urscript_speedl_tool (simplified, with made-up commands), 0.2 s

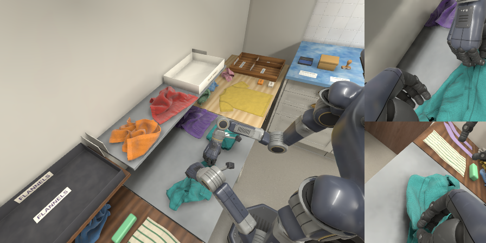R 106 891 546, 0 100 0, -54 0 -84, 0, tips 16 43 122, 21 58 125, 4 58 125, -13 53 122, -27 55 109. L 18 790 400, -1 100 0, 46 0 -89, 35, tips 15 -22 124, 21 -72 125, 4 -72 125, -13 -72 122, -28 -74 109. Base. Camera 978, -6 71 70, 100 8 0

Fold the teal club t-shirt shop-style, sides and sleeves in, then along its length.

right: speedl(in_tool([0.030, -0.006, -0.007, 0.03, -0.11, 0.05]), a=5)
right: rq_move(255)
right: set_thumb([0.000, 0.000, 0.000])
right: set_index([0.000, 0.000, 0.000])
right: set_middle([0.000, 0.000, 0.000])
right: set_ring([0.000, 0.000, 0.000])
right: set_little([0.000, 0.000, 0.000])
left: speedl(in_tool([0.000, 0.000, 0.000, 0.00, 0.00, 0.00]), a=5)
left: rq_move(161)
left: set_thumb([0.000, 0.000, 0.000])
left: set_index([0.000, 0.000, 0.000])
left: set_middle([0.000, 0.000, 0.000])
left: set_ring([0.000, 0.000, 0.000])
left: set_little([0.000, 0.000, 0.000])
set_base([0.000, 0.000, 0.00])
